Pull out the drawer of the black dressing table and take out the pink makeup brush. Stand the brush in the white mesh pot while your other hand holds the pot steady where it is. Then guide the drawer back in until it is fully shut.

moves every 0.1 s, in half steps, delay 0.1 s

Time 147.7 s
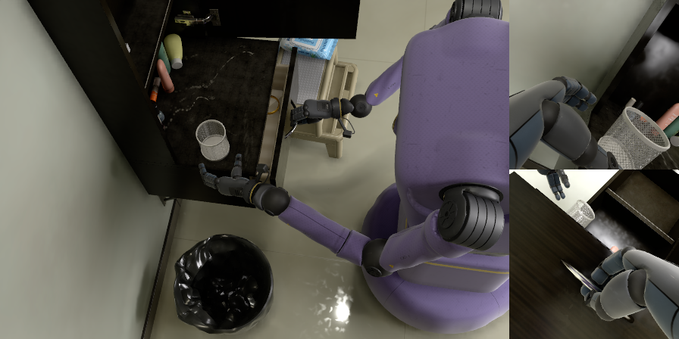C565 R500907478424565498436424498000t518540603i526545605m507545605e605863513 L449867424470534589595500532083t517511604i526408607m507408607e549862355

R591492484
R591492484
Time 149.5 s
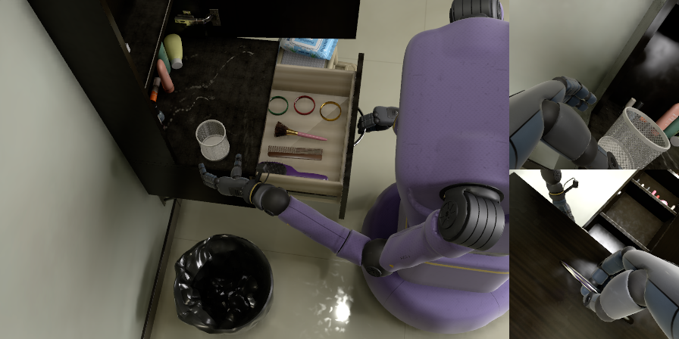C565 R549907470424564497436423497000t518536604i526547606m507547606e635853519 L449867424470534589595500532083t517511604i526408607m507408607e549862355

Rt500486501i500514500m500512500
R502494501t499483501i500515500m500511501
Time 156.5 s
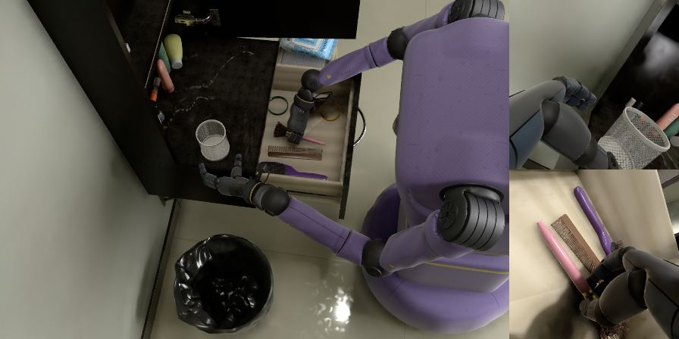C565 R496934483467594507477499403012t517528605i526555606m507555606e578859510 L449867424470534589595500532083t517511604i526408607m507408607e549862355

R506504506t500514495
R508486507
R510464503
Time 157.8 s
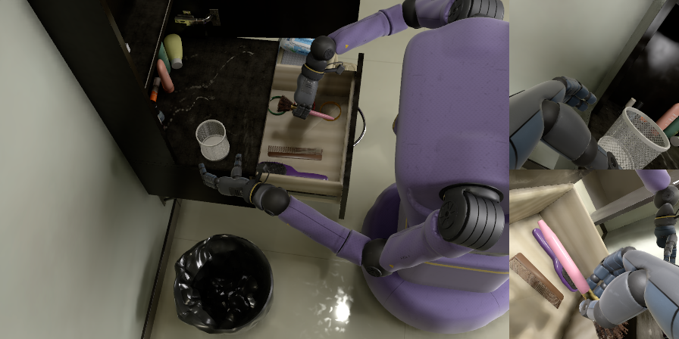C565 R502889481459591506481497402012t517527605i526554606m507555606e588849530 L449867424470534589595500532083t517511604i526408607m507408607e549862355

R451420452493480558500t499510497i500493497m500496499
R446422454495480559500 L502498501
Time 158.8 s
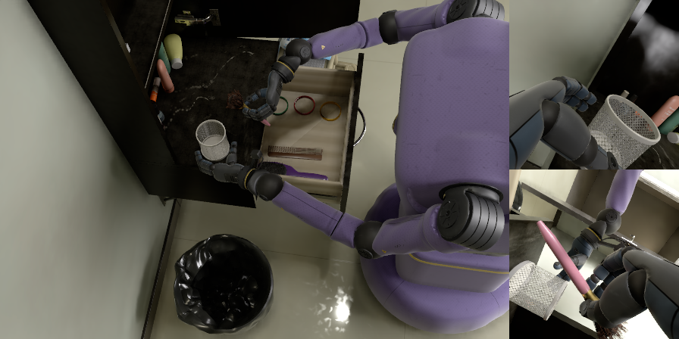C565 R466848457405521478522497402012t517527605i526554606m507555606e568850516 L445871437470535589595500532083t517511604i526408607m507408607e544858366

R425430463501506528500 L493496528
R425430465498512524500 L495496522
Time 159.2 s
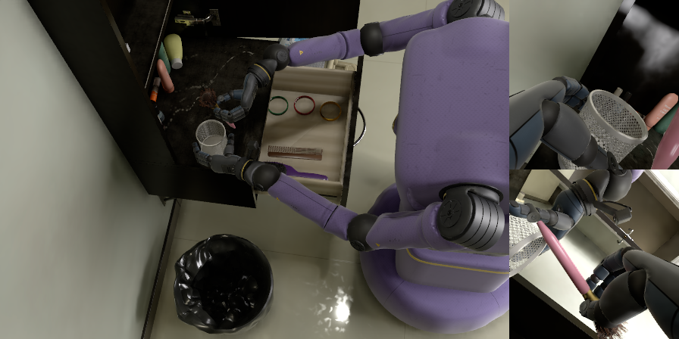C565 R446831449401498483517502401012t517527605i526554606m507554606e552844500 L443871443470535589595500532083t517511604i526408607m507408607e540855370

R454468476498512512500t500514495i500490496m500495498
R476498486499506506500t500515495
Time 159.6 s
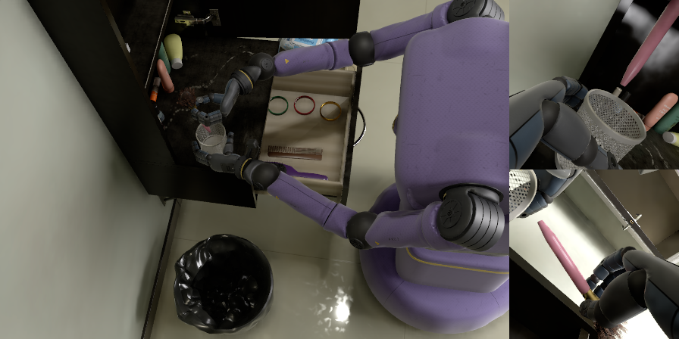C565 R437826445401490490510500400012t517527605i526554606m507554606e547842493 L443871443470535589595500532083t517511604i526408607m507408607e540855371

hold
Rm500496499
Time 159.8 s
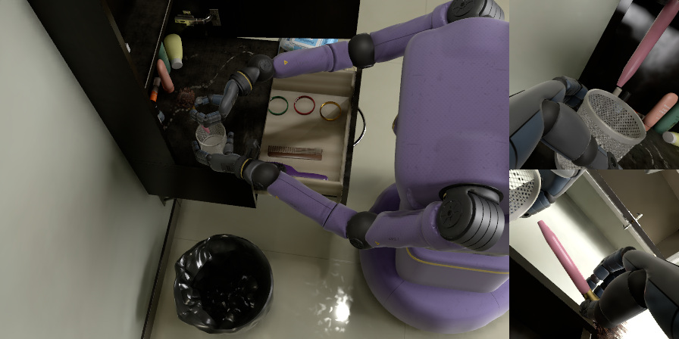C565 R437826445401490491509500400012t517527605i526554606m507554606e548842493 L443871443470535589595500532083t517511604i526408607m507408607e540855370

hold
hold
hold
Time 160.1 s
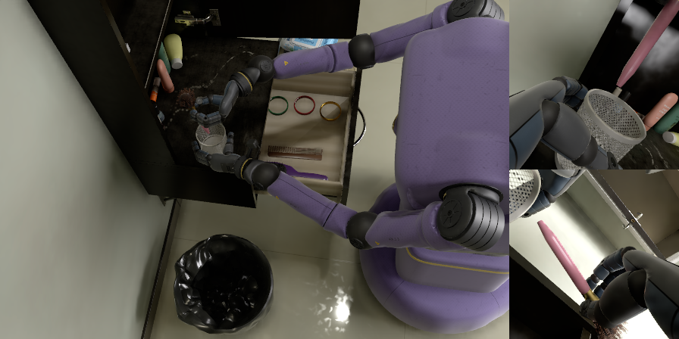C565 R437826445401490491509500400012t517527605i526555606m507555606e548842493 L443871443470535589595500532083t517511604i526408607m507408607e540855370

R505494498
hold
hold
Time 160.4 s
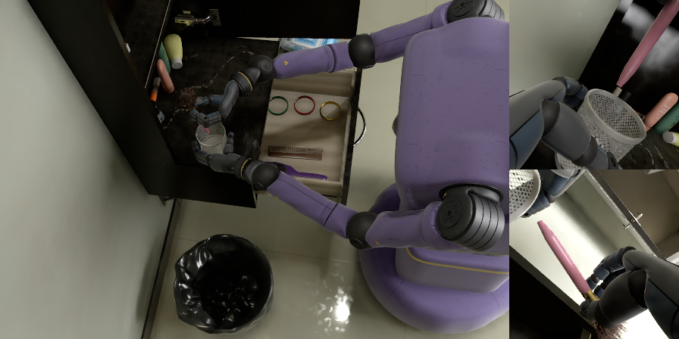C565 R437826445401490491509500400012t517527605i526555606m507555606e548842493 L443871443470535589595500532083t517511604i526408607m507408607e540855370

hold
Lt500496501i500505500m500505500
hold
Li500505500m500505500
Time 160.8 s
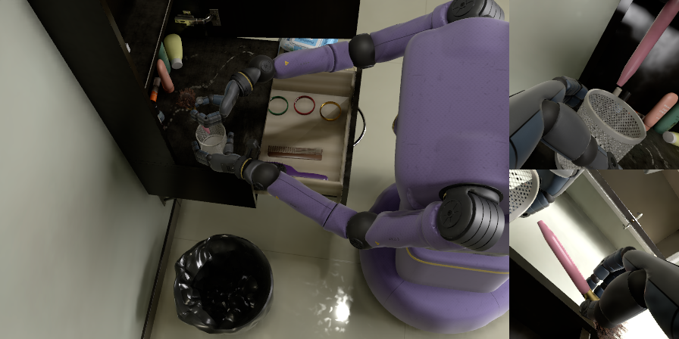C565 R437826445401490491509500400012t517527605i526555606m507555606e548842493 L443871443470535589595500532083t517510604i526409607m507409607e540855370

Lt500493501i500505500m500505500
Li500505500m500505500
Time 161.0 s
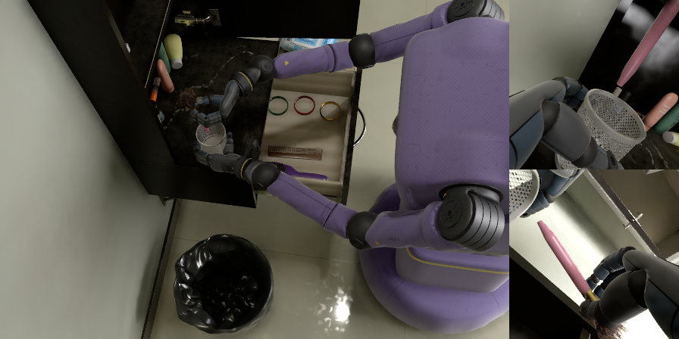C565 R437826445401490491509500400012t517527605i526555606m507555606e548842493 L443871443470535589595500532076t517505605i526414606m507414606e540855370

Lt500499500i500499500m500505500
Li500499500m500505500
Lm500505500
hold
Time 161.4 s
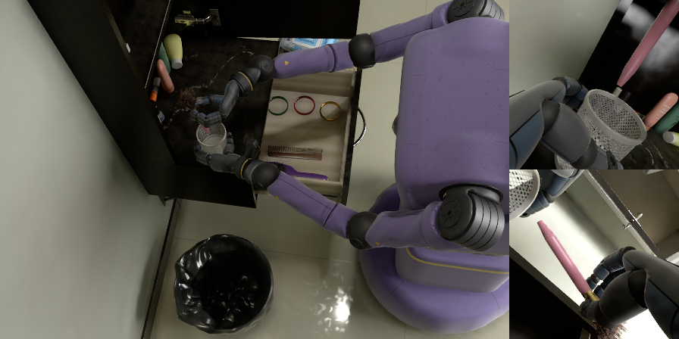C565 R437826445401490491509500400012t517527605i526555606m507555606e548842493 L443871443470535589595500532076t517506605i526415606m507415606e540855370

hold
Lm500506500
Lt500497501i500501500m500501500
Lt500490502i500506501m500503501
Lt500483502i500510500m500506500
Lt500480502i500513501m500507501
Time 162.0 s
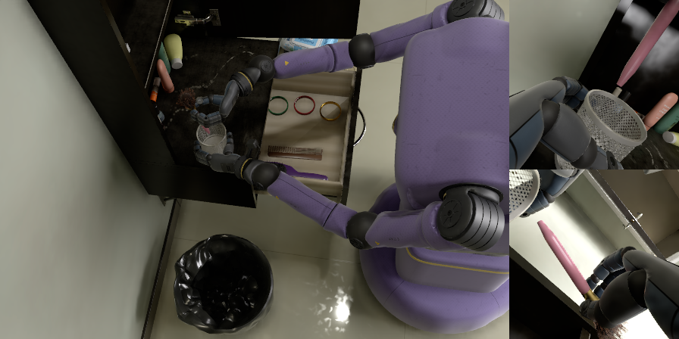C565 R437826445401490491509500400012t517527605i526555606m507555606e548842493 L443871443470535589595500532075t517506605i526415606m507415606e540855370

Li500514500
Lm500507500
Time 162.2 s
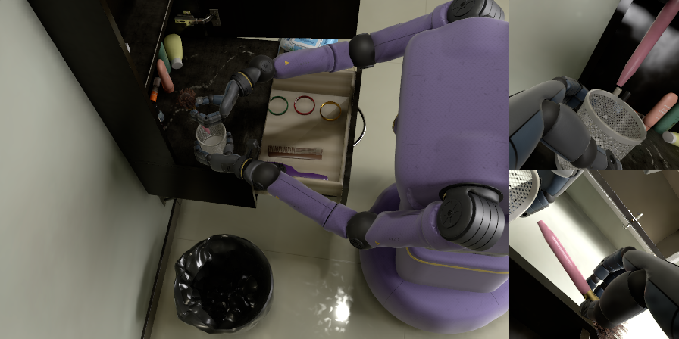C565 R437826445401490491509500400012t517527605i526555606m507555606e548842493 L443871443470535589595500532073t517504606i526415607m507415607e540855370

hold
R502502508498502499500
R500512521495504497500
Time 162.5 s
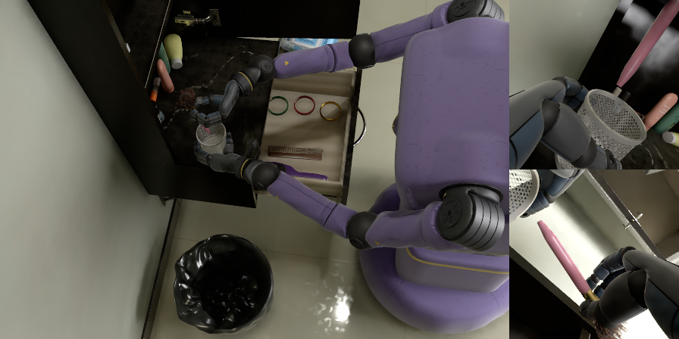C565 R437826445401490491509500400012t517527605i526555606m507555606e548842493 L443871443470535589595500532073t516504606i526416607m507416607e540855370

R501522530493506496500
R502526533491506495500
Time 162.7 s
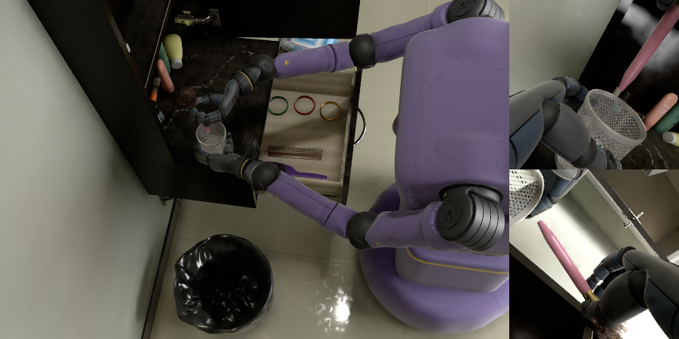C565 R437829448401491493507497400012t517527605i526555606m507555606e549844493 L443871443470535589595500532073t516504606i526416607m507416607e540855370

R504532525493506496500
R509536509497504498500
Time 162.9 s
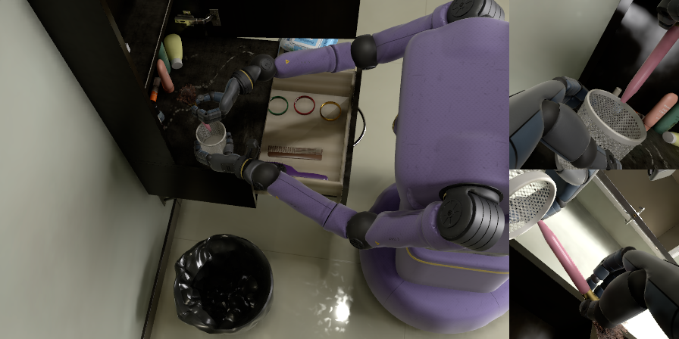C565 R437832452400493496505494400012t517527605i526555606m507555606e551845493 L443871443470535589595500532073t516504606i526416607m507416607e540855370

R513538498
R515538494
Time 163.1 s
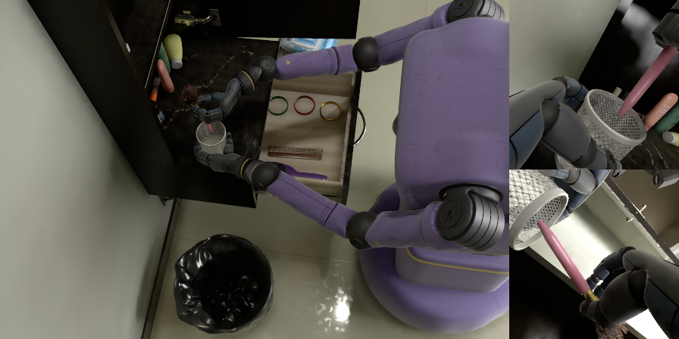C565 R437835452400493497504493400012t517527605i526555606m507555606e552847493 L443871443470535589595500532073t516504606i526416607m507416607e540855370

R514538492 Lt502483501
R514538492
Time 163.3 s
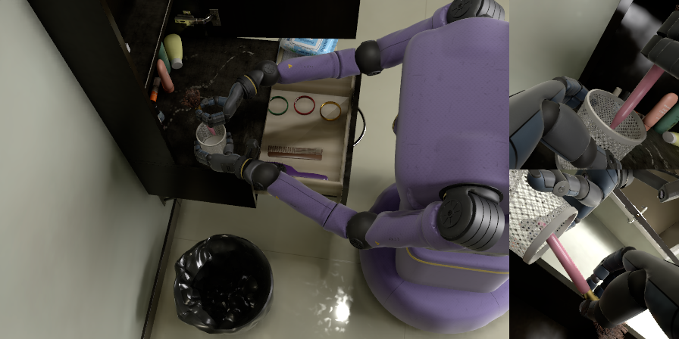C565 R439841452400493497504493400012t517527605i526555606m507555606e554850490 L443871443470535589595500532073t516504606i526416607m507416607e540855370

R513538493
R514538492
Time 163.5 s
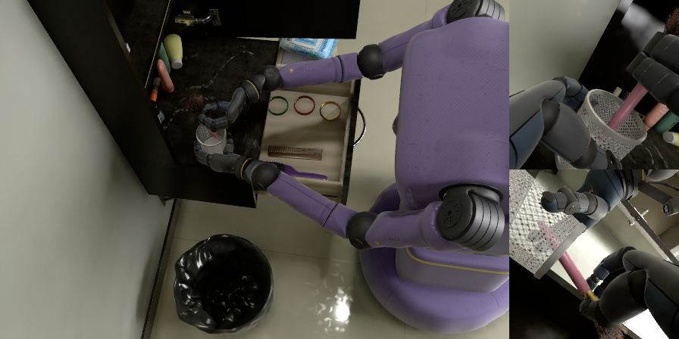C565 R440845451400493497504493400012t517527605i526555606m507555606e555851489 L443871443470535589595500532073t517504606i526416607m507416607e540855370

R514534492
R513532493
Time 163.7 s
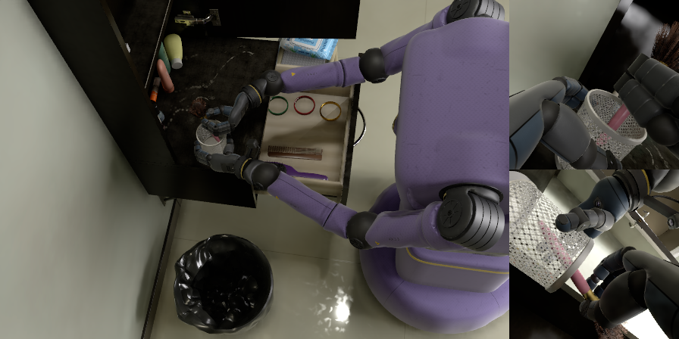C565 R441849451400493497504493400012t517527605i526555606m507555606e557852487 L443871443470535589595500532073t517504605i526416606m507416606e540855370

R507520495
hold
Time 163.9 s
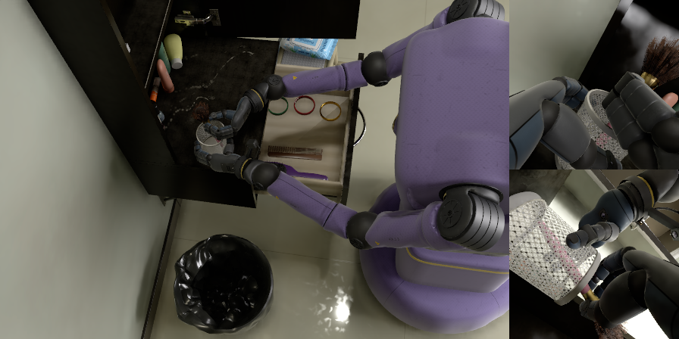C565 R442853450400493497504493400012t517527605i526555606m507555606e558854485 L443871443470535589595500532073t517504605i526416606m507416606e540855370

R503498499
hold
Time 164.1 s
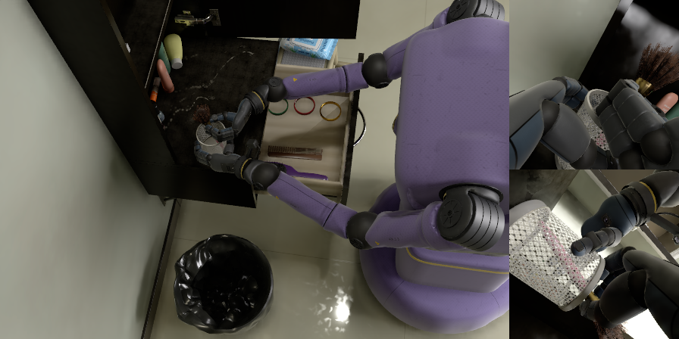C565 R442854450400493497504493400012t517527605i526555606m507555606e558854485 L443871443470535589595500532073t517504605i526416606m507416606e540855370

hold
R504496500t499505499i500496499m500498500
Rt499500500i500501500m500501500
R504496500t500498500i500502500m500502500
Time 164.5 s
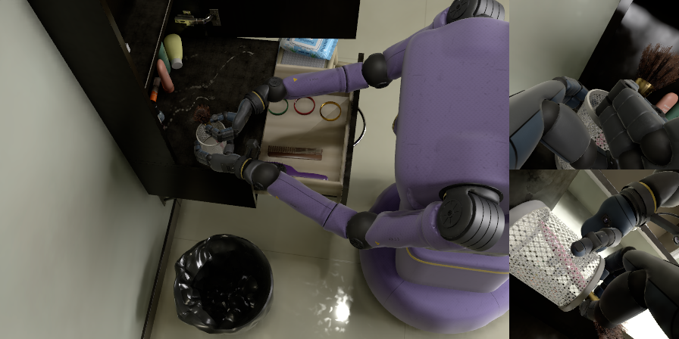C565 R442854450400493497504493400012t517527605i526555606m507555606e558854485 L443871443470535589595500532073t517504605i526416606m507416606e540855370

Rt500496500i500504500m500504500
Rt500492500i500506500m500508500
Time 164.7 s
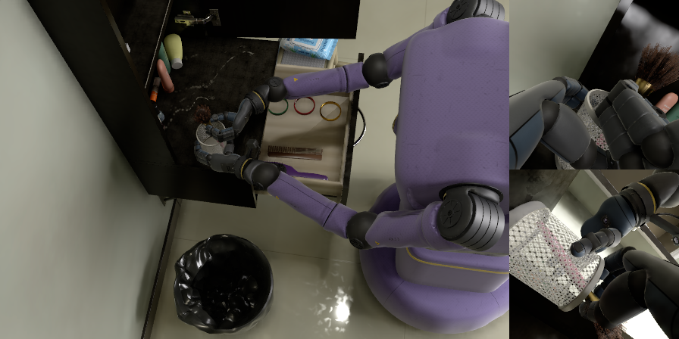C565 R442854450400493497504493400015t517525606i526556607m507556607e558854485 L443871443470535589595500532073t517504605i526416606m507416606e540855370

Rt500492500
Rt500495500i500504500m500504500
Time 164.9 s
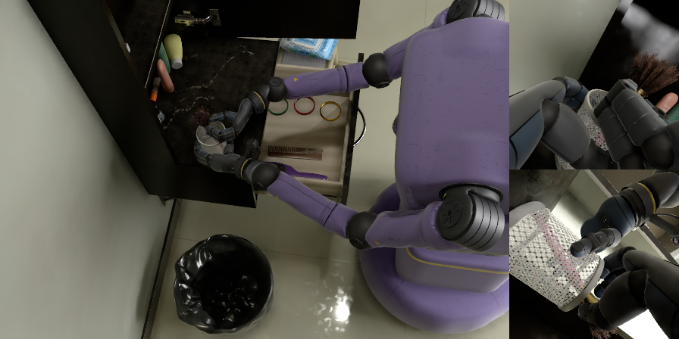C565 R442854450400493497504493400024t517521606i526561607m507561607e559854485 L443871443470535589595500532073t517504605i526416606m507416606e540855370

R504494500i500501500
R521488503
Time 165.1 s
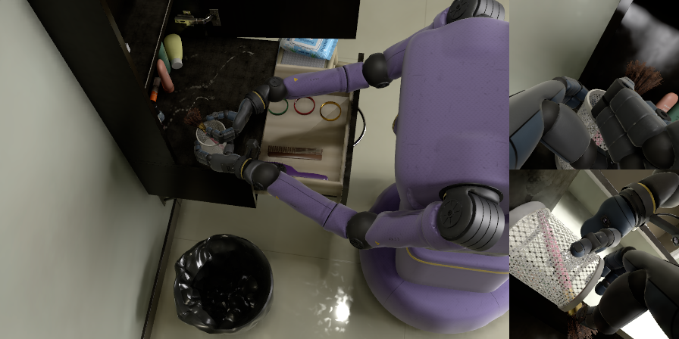C565 R442854450400493497504493400029t517518606i526563607m507563607e559854485 L443871443470535589595500532073t517504605i526416606m507416606e540855370

R539482504
R555478503e536516554
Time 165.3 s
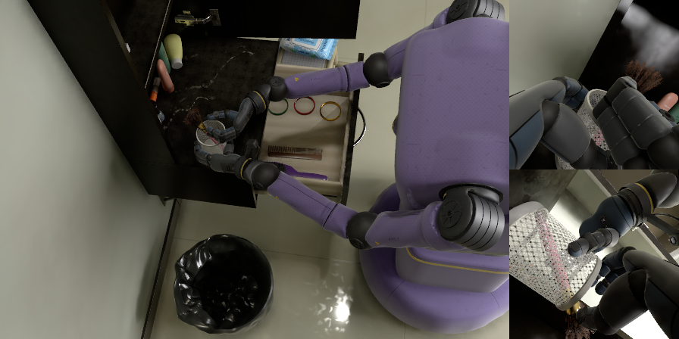C565 R444854450400493497504493400030t517518606i526563607m507563607e560855487 L443871443470535589595500532073t517504605i526416606m507416606e540855370

R563476503
R575476505497502498500e550514562
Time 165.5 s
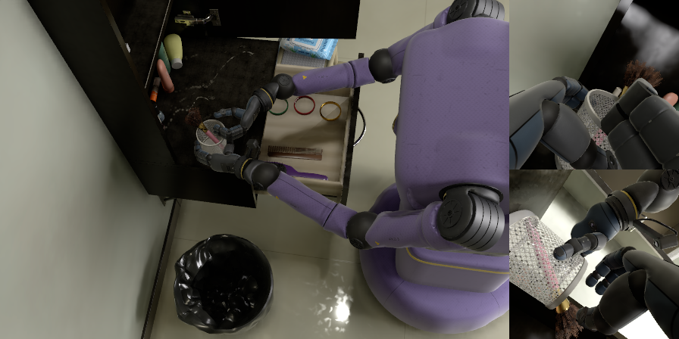C565 R450852450400493497504493400030t517517606i526563607m507563607e564857493 L443871443470535589595500532073t517504605i526416606m507416606e540855370

R586476506490506497500e560514561
R596492512473512492500e585532524
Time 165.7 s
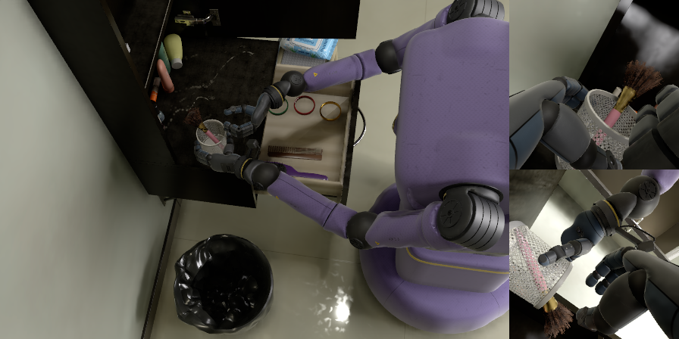C565 R458850451400494498503492400030t517517606i526563607m507563607e570858500 L443871443470535589595500532073t517504605i526416606m507416606e540855370

R600512521456520485500
R602524527446528482500
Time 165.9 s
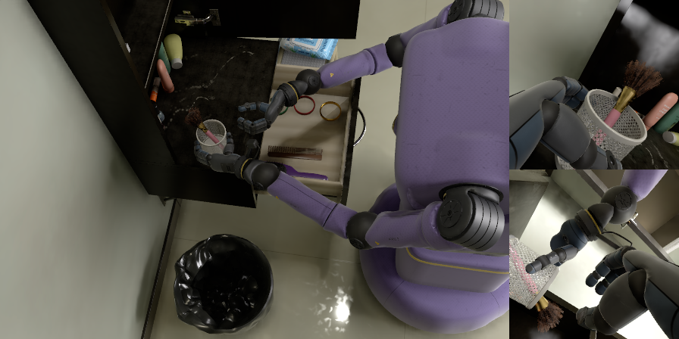C565 R468849452400497502499484401030t517517606i526563607m507563607e579861504 L443871443470535589595500532073t517504605i526416606m507416606e540855370

R599530532444530481500
R597534536443528482500
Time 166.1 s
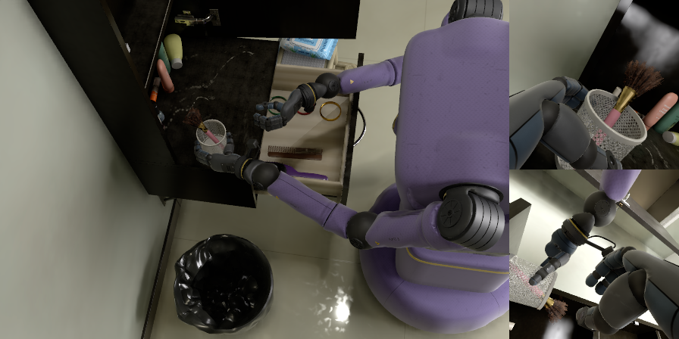C565 R479852455401505511488465407030t517517606i526563607m507563607e594869495 L443871443470535589595500532073t517504605i526416606m507416606e540855370

R597534536447526484500
R597534536454524488500
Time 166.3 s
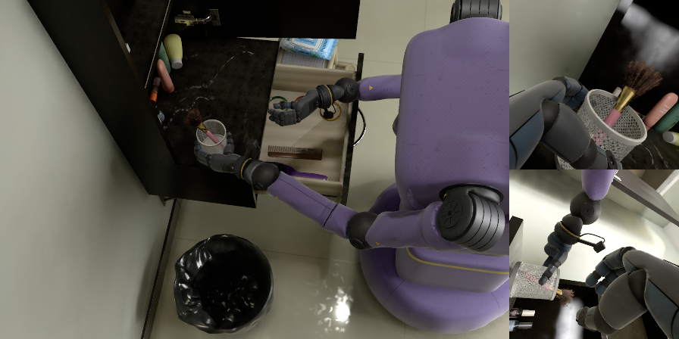C565 R489856459403516519476448418030t517517606i526563607m507563607e609871486 L443871443470535589595500532073t517504605i526416606m507416606e540855370

R597534536456520492500e584474583
R597536536459518496500e568462609
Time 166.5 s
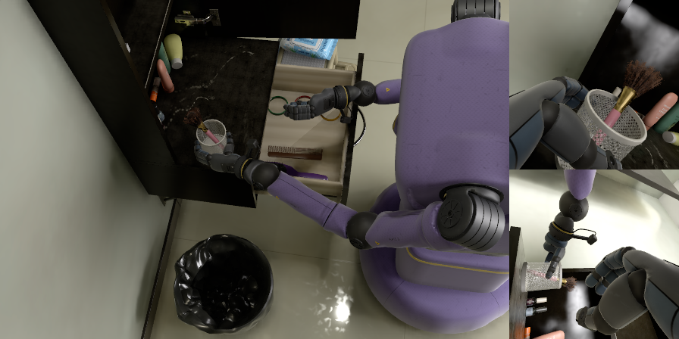C565 R500861463406524524466435432030t517517606i526563607m507563607e621870485 L443871443470535589595500532073t517504605i526416606m507416606e540855371

R597534536462516499500e561456591
R597532536463514500500
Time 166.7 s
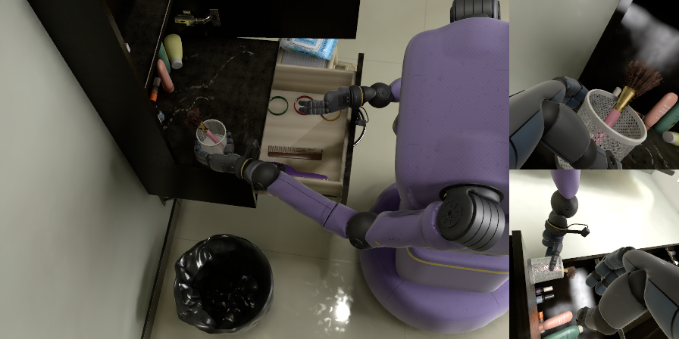C565 R510865467408531525460426445030t517517606i526563607m507563607e629866498 L443871443470535589595500532073t517504605i526416606m507416606e540855371

R597534536463514497500
R595534535463514496500
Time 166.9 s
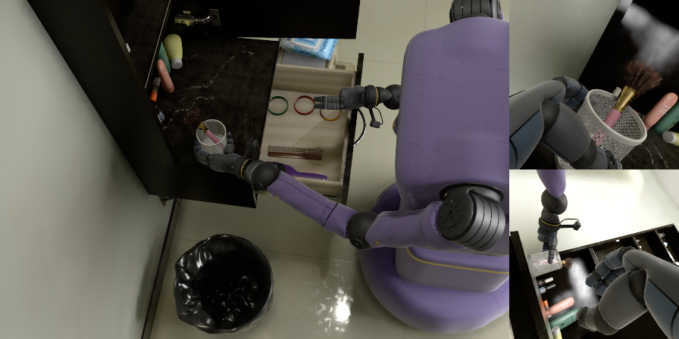C565 R521869471410535525457420458030t517517606i526563607m507563607e636860506 L443871443470535589595500532073t517504605i526416606m507416606e540854371

R597534536464512494500
R596532537464510491500
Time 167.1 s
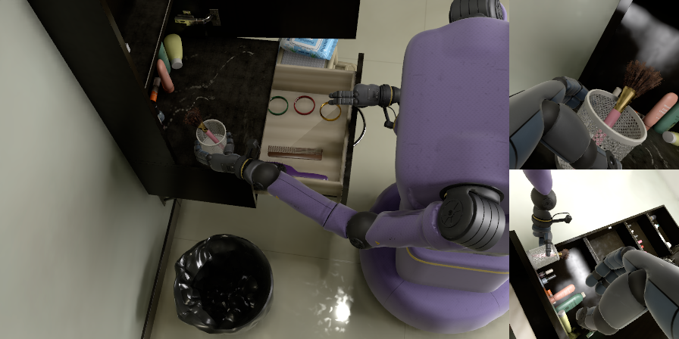C565 R531874475412540524454416473030t517517606i526563607m507563607e643855510 L443871443470535589595500532073t517504605i526416606m507416606e540854370

R594534536464510491500
R584542533467510493500e534460517
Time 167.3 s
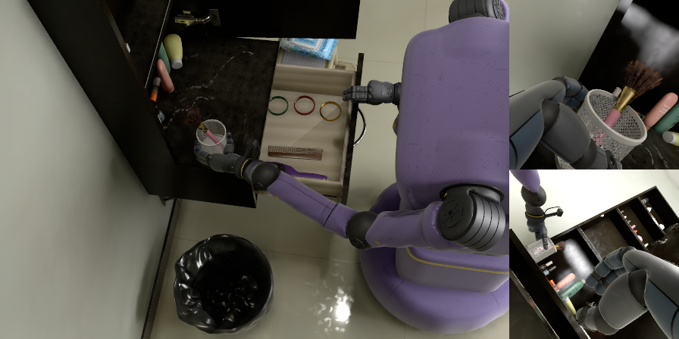C565 R542878479414547521450414486030t517517606i526563607m507563607e649849515 L443871443470535589595500532073t517504605i526416606m507416606e540854371

R572554526472508493500
R547564519480506496500
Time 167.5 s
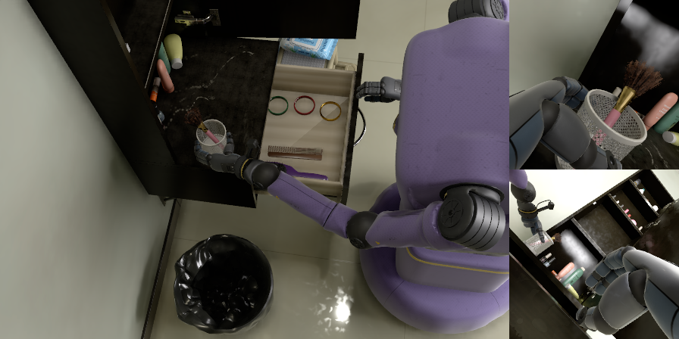C565 R553884484417553516447415502030t517517606i526563607m507563607e653842518 L443871443470535589595500532073t517504605i526416606m507416606e540855371

R522570510490502497500
R506560501497500498500
